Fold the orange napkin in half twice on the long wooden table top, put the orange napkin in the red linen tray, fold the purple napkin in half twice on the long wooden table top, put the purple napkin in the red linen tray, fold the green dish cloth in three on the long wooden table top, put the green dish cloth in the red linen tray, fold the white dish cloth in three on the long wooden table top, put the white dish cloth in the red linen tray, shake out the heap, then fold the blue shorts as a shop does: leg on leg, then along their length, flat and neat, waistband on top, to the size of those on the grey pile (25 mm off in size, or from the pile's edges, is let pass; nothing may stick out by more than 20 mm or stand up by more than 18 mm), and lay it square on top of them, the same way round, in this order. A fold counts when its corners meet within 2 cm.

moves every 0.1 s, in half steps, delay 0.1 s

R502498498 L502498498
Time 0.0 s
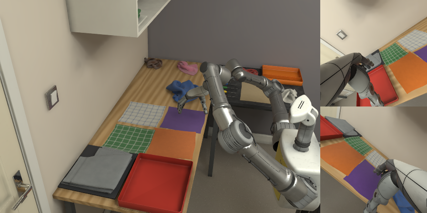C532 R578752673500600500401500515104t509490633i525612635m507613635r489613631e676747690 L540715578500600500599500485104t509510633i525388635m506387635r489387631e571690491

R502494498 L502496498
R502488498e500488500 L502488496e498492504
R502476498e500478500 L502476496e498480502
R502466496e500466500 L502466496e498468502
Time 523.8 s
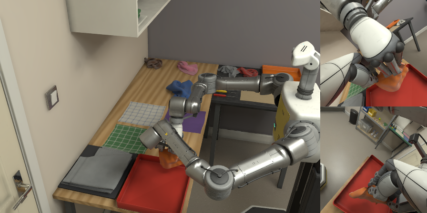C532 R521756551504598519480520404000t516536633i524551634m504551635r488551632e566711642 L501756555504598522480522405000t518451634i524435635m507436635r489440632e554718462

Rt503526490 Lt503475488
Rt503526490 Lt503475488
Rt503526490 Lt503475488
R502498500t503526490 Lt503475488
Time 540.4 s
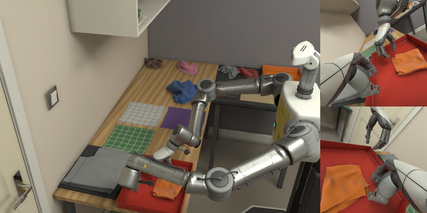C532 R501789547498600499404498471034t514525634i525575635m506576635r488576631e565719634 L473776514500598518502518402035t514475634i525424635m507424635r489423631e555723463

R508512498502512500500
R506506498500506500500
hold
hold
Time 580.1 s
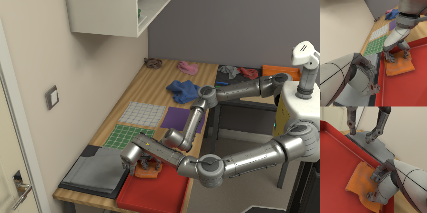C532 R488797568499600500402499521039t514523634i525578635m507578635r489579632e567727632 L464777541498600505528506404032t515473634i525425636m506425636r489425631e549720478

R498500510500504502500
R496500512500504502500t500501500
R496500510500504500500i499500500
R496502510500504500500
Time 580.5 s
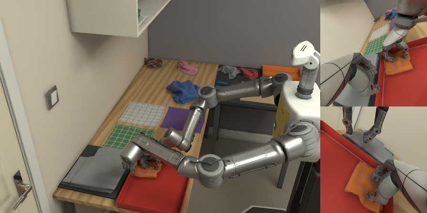C532 R486797569499600500403499524039t514523634i525578635m507578635r489579632e567727632 L464777541498600505528505404032t515473634i525425636m506425636r489425631e549720478

hold
R500500506
hold
hold
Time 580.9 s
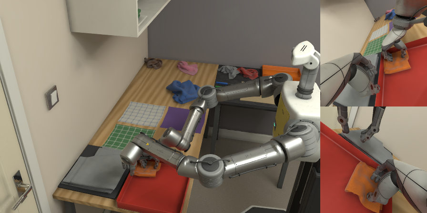C532 R486797570499600500403499525039t514523634i524578635m507578635r489579632e567727632 L464777541498600505528506404032t515473634i525425636m506425636r489425631e549720478

hold
R504490500i501500500
R504476500
R504460500
R506448502500496502500e494466512
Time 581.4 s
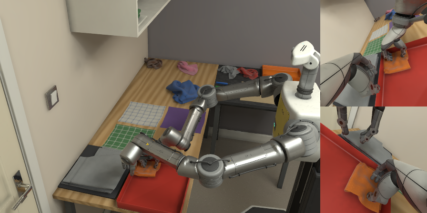C532 R486794570499600500403499525038t514524634i525578635m507578635r489579632e566725634 L464777541498600505528505404032t515473634i525425636m506425636r489425631e549720478

R508438512500490502500
R508432522500484502500i499500500
R508446530500480502500
R506462530500478500500
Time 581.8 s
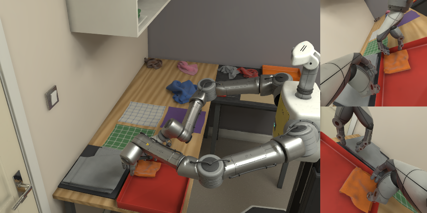C532 R487782573497600500402497517038t514524634i525578635m507578635r489579632e566716642 L464777541498600505528505404032t515473634i525425636m506425636r489425631e549720478

R504474530500474498500
R502478530500472498500
R500482532500472498500
R498484534500472498500
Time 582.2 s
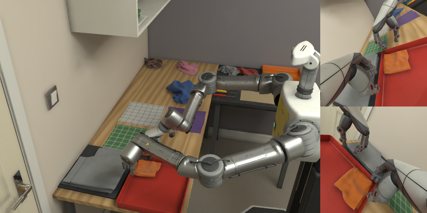C532 R487777579497600500400497498038t514524634i524578635m507578635r489579632e569712652 L464777541498600505528505404032t515473634i525425636m506425636r489425631e549720478

R496486536500472498500e512478534
R494486536500472498500
R492488536500472498500
R490490536500474500500
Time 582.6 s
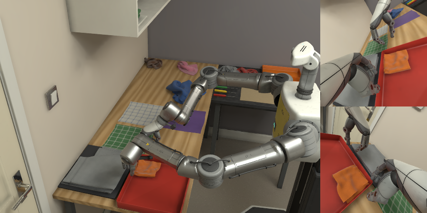C532 R486774586499600500403499477038t514524634i524578635m507578635r489579632e571708659 L464777541498600505528505404032t515473634i525425636m506425636r489425631e549720478

R492494536500476498500
R492494532498478498500
R492496526498482500500
R494496518500486500500
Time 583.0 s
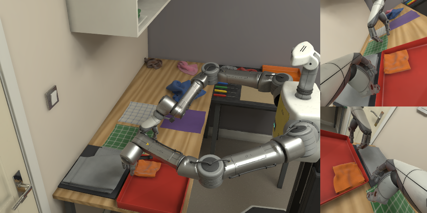C532 R484773593499600500408499460038t514524634i524578635m507578635r489579632e573705662 L464777541498600505528505404032t515473634i525425636m506425636r489425631e549720478

R498498510
hold
hold
hold
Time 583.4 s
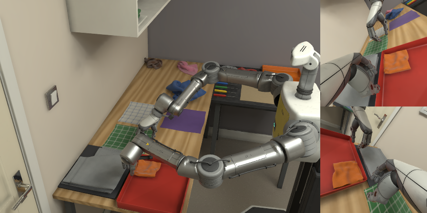C532 R483773595500600500410500456038t514524634i524578635m507578635r489579632e573705662 L464777541498600505528505404032t515473634i525425636m506425636r489425631e549720478

B498497499
B492488495
B484475490
B477463485
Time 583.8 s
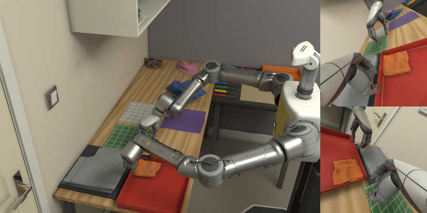C532 R487774601500600501410500457038t514524634i524578635m507578635r489579632e579704669 L467778547499600506526506404032t515473634i525425636m506425636r489425631e552720484

B472455481
R506496506 L508494506 B469451479
B470452480
B473457482
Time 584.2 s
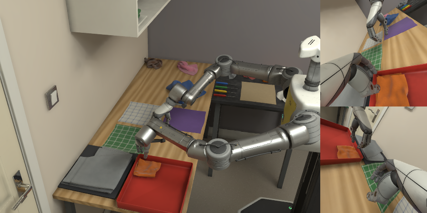C532 R506773631499600500407499463038t514524634i524578635m507578635r489579632e601705691 L484777578498600505521505402032t515473634i525425636m506425636r489425631e563720509

B478466485
B485477490
B493489495
hold
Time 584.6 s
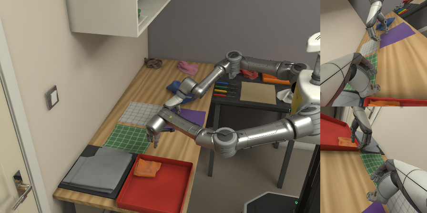C532 R517773646499600500406499466038t514524634i524578635m507578635r489579632e613705702 L493776594498600505518505402032t515473634i525425636m506425636r489425631e570721522

hold
hold
L506494502500500500500
hold
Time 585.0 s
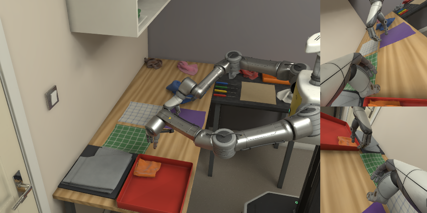C532 R516773645500600500406500466038t514524634i524578635m507578635r489579632e613705703 L492777593499600505518505402032t515473634i525425636m506425636r489425631e570720522

hold
hold
hold
hold
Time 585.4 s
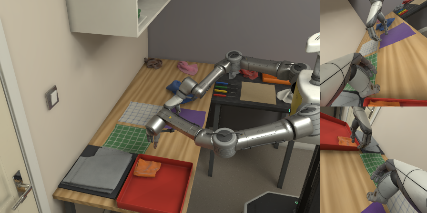C532 R516773645500600500406500466038t514524634i524578635m507578635r489579632e613705703 L492777593499600505518505402032t515473634i525425636m506425636r489425631e570720522

hold
R508498510500502500500t499496500i500503500m500504500r500503500 L508496506500496500500t499503500i500497499m500497499r500497500
R512500520500506500500t499493500i500507500m500507500r500506500 L512496514500490500500t499506500i500494500m500494500r500493500
R516500532500508500500t498490500i500510500m500510500r500509500 L516494524498484500500t498509500i500491500m500491500r500490500
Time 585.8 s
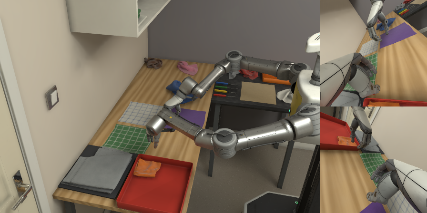C532 R517773647500600500405500467045t514520634i524581636m507582635r489582632e614705704 L493777594499600505521505402038t514476634i525422635m506422635r488422631e570721520

R520502542500510500500t498489500i500511500m500510501r500511500 L520494532498480500500t498511500i500490500m500489500r500489500
R524502548500512500500t498489500i500511500m500511501r500511500 L524494538498476500500t498511500i500489500m500489500r500489500
R524502554500514502500t498489500i500511500m500511500r500511500 L526494542500474500500t498511500i500489500m500489500r500489500
R526502556500514500500t498489500i500510500m500511500r500511500 L528494546500474500500t498511500i500489500m500489500r500490500
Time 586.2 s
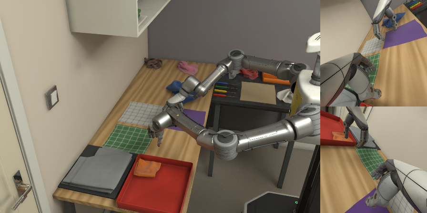C532 R521774656499600500403499476072t511507634i525596636m507595636r489596632e620706711 L497776602499600503537504407065t512489634i525408636m506409635r488407632e571720518

R526504556500514500500t498489500i500510500m500511500r500511500 L530496548500474500500t498511500i500489500m500489500r500490500
R524502554500514500500t498490499i500510500m500511500r500511500e526498528 L532496550500472500500t498511500i500489500m500489500r500489500e496500516
R526504554500514500500t499490498m500510499r500510500e526498526 L532498550500472500500t498511500i500490500m500489500r500489500
R526502556500514500500t499494499i500506499e526500526 L532496552500474500500t498510499m500490500r500490500
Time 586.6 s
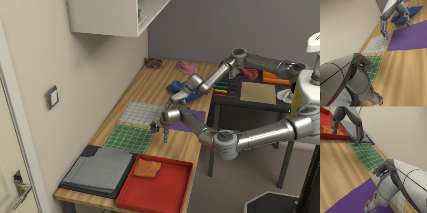C532 R526775668499600500401499486099t509494634i525609636m507609636r488610632e627705718 L503776612499600502555503417094t510504634i525394636m506394636r488393632e571720519

R526504554500514500500e530502526 L532498552498474500500i500494499m500493500
R524504554500514500500t500499500 L532498552498474500500
R524502554500514500500 L534498554500474500500
R526502554500514500500 L536500556500472500500
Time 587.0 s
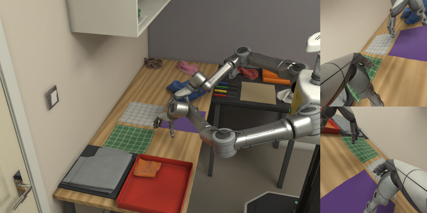C532 R531776680499600500400499497104t509490633i525612635m507612635r488613632e634706725 L509776623499600501570502429104t509510633i525388635m506387636r488388632e570723526

R526502554500514500500 L536498558500472500500
R524502554500514500500 L536500558500474500500
R524502554500514500500 L536502560500474500500
R526502552500514500500 L538502562500472500500
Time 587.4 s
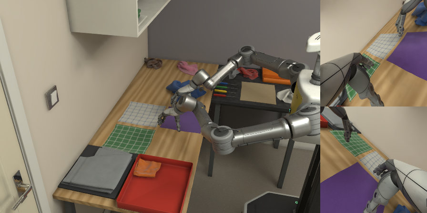C532 R537777692498600500400498507104t509490633i525612635m507612635r488613632e641706730 L517776636499600501583501445104t509510633i525388635m506387636r488388632e571727537

R526502552500514500500e524494516 L540502564500472500500e506508576
R524502554500514500500 L542502564500474500500
R524502552500514500500 L542504564498474502500
R522502548502512500500 L542504562498476502500
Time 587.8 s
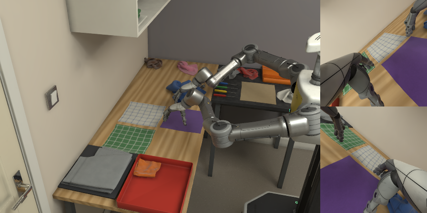C532 R542778704498600500402498517104t509490633i525612635m507612635r488613632e648705734 L525777650499600501593501463104t509510633i525388635m506387636r488388632e573729553

R520500542502510500500 L538504558500480500500
R516500532500508500500 L530502544500484500500
R512500522500508500500 L520502530500488500500
R508498510 L512500514
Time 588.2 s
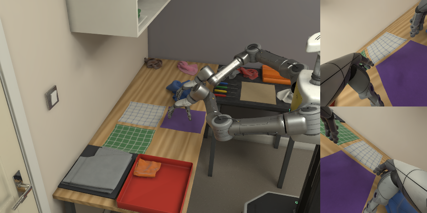C532 R545778712498600500403498524104t509490633i525612635m507612635r488613632e652705736 L531778660499600500597501475104t509510633i525388635m506387636r488388632e577731566

hold
hold
hold
hold
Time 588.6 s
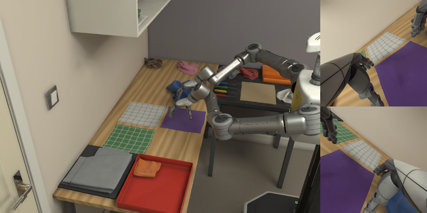C532 R545778712498600500403498524104t509490633i525612635m507612635r488613632e653705736 L532778661499600500597501475104t509510633i525388635m506387636r488388632e577731566

hold
R500496498
R500496496 L500498496
R500496496
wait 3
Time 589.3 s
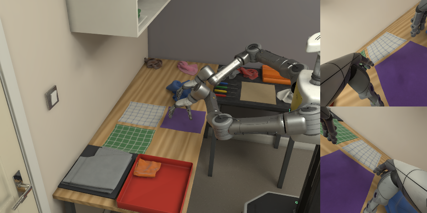C532 R545778712498600500403498524104t509490633i525612635m507612635r488613632e652705736 L532778661499600500597501475104t509510633i525388635m506387636r488388632e577731566

R502504498 L502504500
R502514500 L502512502
R500524502 L504524504
R500530504 L504532504e508510514
R500536504 L504538504
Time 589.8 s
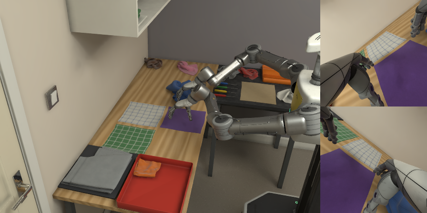C532 R545782713498600500403498524104t509490633i525612635m507612635r488613632e652708736 L532782662499600500597501475104t509510633i525388635m506387636r488388632e578733568

R500540504 L504540504
R502544502 L502542502
R502542498e490524492 L502540502
R502538498 L502538500
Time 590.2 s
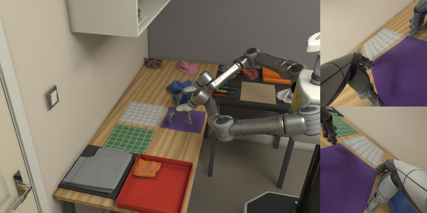C532 R545791714498600500403498524104t509490633i525612635m507612635r488613632e651713735 L532791663499600500597501475104t509510633i525388635m506387636r488388632e581737569

R502532498 L502534496
R502526498 L502526496
R502518498 L502518498
R502508498 L502508498
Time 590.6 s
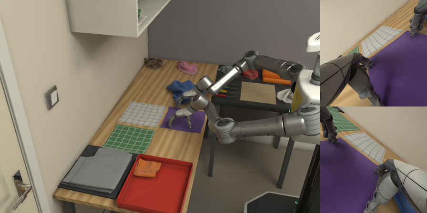C532 R545798713498600500403498524104t509490633i525612635m507612635r488613632e650717734 L532798663499600500597501475104t509510633i525388635m506387636r488388632e583740570

hold
hold
L502500498
R500498496 L502500496
R498498490 L500500490
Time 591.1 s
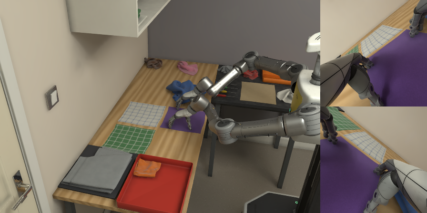C532 R545799713498600500403498524104t509490633i525612635m507612635r488613632e650718734 L532799663498600500597502475104t509510633i525388635m506387635r488388632e583741570

R496498482 L496500480m501501500
R494498470 L492498468
R490498460 L490498460500498500500m500501500e488498470
R490498454 L488500454e486498464
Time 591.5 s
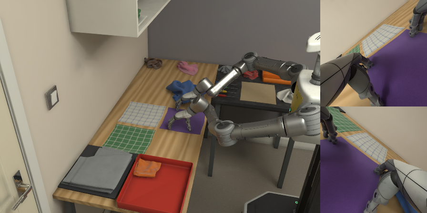C532 R543799708498600500403498525104t509490633i525612635m507612635r488613632e648719732 L531799658498600500597502476104t509510633i525388635m507387635r488388632e581741564

R490498450 L488498450
R490498448t500501500 L490498448
R490498448 L492498448
R492498448e472508480 L492498448
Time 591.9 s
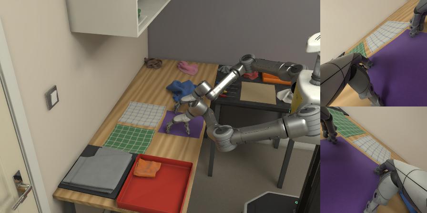C532 R540799698498600500403498524104t509490633i525612635m507612635r488613632e643721729 L528799648498600500597502476104t509510633i525388635m507387635r488388632e578742554

R492498450 L492500448
R492498448 L492500448
R494498448 L492498448e494496456
R494498448 L494498448m499500500
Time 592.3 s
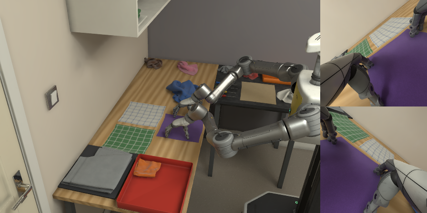C532 R538799687498600500403498525104t509490633i525612635m507612635r488613632e638723725 L526799637498600500597502476104t509510633i525388635m507387635r488388632e576742544

R494498448 L494498446
R496498446 L496500446
R496498446 L496498446
R496498446e472506474 L496498446
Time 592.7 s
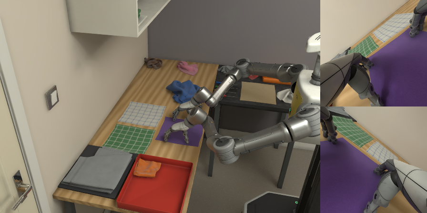C532 R537799676498600500403498524104t509490633i525612635m507612635r488613632e634726721 L525799626498600500597502476104t509510633i525388635m506387635r488388632e576742533

R498498446 L496500446
R500498448 L498498448e500492456
R500498448 L502498450
R504498450 L504500452
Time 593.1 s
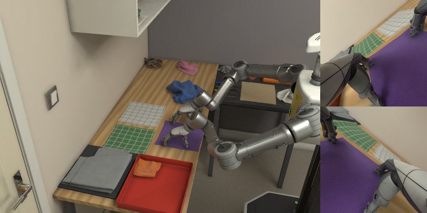C532 R536799666498600500403498525104t509490633i525612635m507612635r488613632e629727716 L524799615498600500597502476104t509510633i525388635m506387635r488388632e576741523

R508498452 L508500452
R516498458 L514498456
R520498462 L520498462
R520498472 L520498472
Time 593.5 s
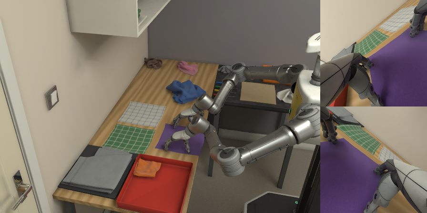C532 R539799656498600500403498525104t509490633i525612635m507612635r488613632e626729713 L526799606498600500597502476104t509510633i525388635m506387635r488388632e578742514

R516498480t500499500 L516500480
R508500490 L510500490
R504500496
Re494492496
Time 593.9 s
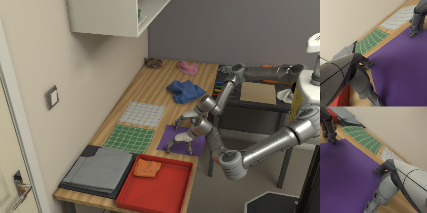C532 R540799654498600500403498525104t509489633i525612635m507612635r488613632e626730712 L528799603498600500597502476104t509510633i525388635m506387635r488388632e579742511

R502498500
Rt500501500 Lm501500500
hold
hold
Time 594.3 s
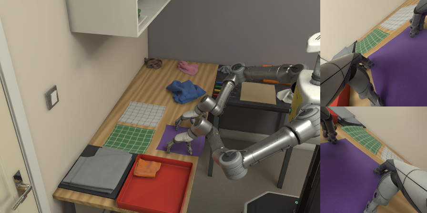C532 R541799654498600500403498524104t509490633i525612635m507612635r488613632e626729712 L528799603498600500597502476104t509510633i525388635m507387635r488388632e579742511

hold
hold
R502486500t501506501i500494501m500495501r500497499 L502486498t501494501i500506501m500504501r500503500
R504474498500500502500t502510501i500491501m500492501r500493500 L504474498500500502500t501491501i500510501m500508500r500506500
R508462498502500506500t502512500i500489500m500489500r500491500 L508462498502500506500t502489500i500512500m500510500r500509500e494484494
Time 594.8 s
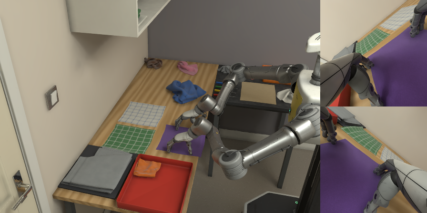C532 R541796654498600500403498524095t510496634i525606636m507608636r488609631e626728713 L528796603498600500597502476096t510505634i525394636m507391636r488391632e579741510

R516458498502500510500t502511500i500490500m500489500r500490500 L516458498502500510500t502490500i500510500m500511500r500510500e496484488
R534456494504500514500t502510500i500490500m500489500r500490500 L532456496504500514500t502490500i500510500m500510500r500511500
R550458492504500518500t501505500i500495500m500495500r500489500 L550456492504500518500t501495500i500505500m500511500r500511500
R560464490506500520500t501504500i500496500m500495500r500495500 L560464490504500520500t501495500i500504500m500505500r500504500
